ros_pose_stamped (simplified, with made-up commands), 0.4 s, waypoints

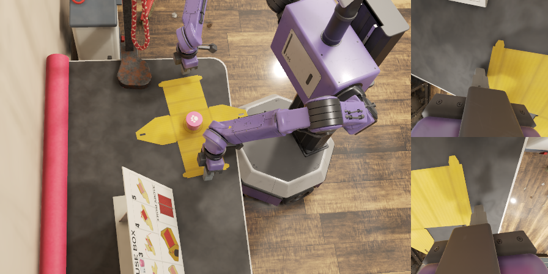R 438 -216 16, 0 0 -100, -10 -100 0, 0. L 537 184 20, 17 24 -96, -20 -94 -27, 0. Base. Camera 947 646 1654, -26 -33 -91, -90 42 10
right_pose: {position: {x: 0.4379, y: -0.2163, z: 0.0162}, orientation: {x: -0.999, y: 0.049, z: 0.002, w: 0.002}}
right_gripper: {position: 0.0000}
left_pose: {position: {x: 0.5370, y: 0.1836, z: 0.0204}, orientation: {x: -0.983, y: 0.112, z: -0.070, w: 0.129}}
left_gripper: {position: 0.0000}
base: {forward: 0.0000, left: 0.0000, turn_left: 0.000}

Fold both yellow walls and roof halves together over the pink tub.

right_pose: {position: {x: 0.4332, y: -0.2156, z: 0.0098}, orientation: {x: -0.999, y: 0.045, z: 0.008, w: 0.005}}
right_gripper: {position: 0.0005}
left_pose: {position: {x: 0.5407, y: 0.1878, z: 0.0142}, orientation: {x: -0.993, y: 0.114, z: 0.006, w: 0.003}}
base: {forward: 0.0001, left: 0.0000, turn_left: 0.000}
